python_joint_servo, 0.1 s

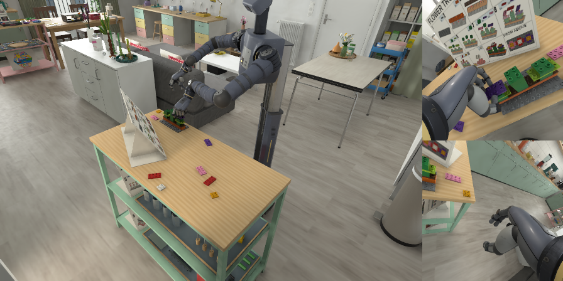R joints 47 68 -69 114 36 -57 60, 507 -313 116, -1 0 -100, 100 -4 -1, 48, tips 15 15 124, 24 78 125, 6 78 125, -10 40 66, -21 39 60. L joints 61 20 -88 95 27 -94 110, 542 58 83, 2 -5 -100, -84 -54 1, 16, tips 18 -25 107, 18 -67 108, 6 -45 63, -10 -43 55, -22 -42 50. Torso joints 828. Base. Camera 697 1470 893, -20 -79 -57, -97 23 3
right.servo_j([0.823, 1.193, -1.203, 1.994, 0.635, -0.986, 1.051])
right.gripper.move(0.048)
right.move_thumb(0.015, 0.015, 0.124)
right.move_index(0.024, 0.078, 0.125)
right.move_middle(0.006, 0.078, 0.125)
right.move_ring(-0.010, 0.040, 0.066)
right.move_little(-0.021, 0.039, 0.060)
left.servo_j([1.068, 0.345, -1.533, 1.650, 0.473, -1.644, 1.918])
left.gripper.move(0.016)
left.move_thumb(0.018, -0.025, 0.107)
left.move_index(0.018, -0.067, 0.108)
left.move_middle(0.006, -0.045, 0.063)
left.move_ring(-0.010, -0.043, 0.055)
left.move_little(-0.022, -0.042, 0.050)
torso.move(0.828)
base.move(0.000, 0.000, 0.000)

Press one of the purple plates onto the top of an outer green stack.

right.servo_j([0.822, 1.193, -1.203, 1.993, 0.636, -0.985, 1.050])
right.move_index(0.023, 0.078, 0.125)
left.servo_j([1.061, 0.356, -1.528, 1.660, 0.467, -1.629, 1.926])
left.gripper.move(0.001)
left.move_thumb(0.018, -0.036, 0.102)
left.move_index(0.019, -0.056, 0.103)
left.move_middle(0.007, -0.045, 0.063)
left.move_ring(-0.011, -0.044, 0.055)
left.move_little(-0.021, -0.041, 0.051)
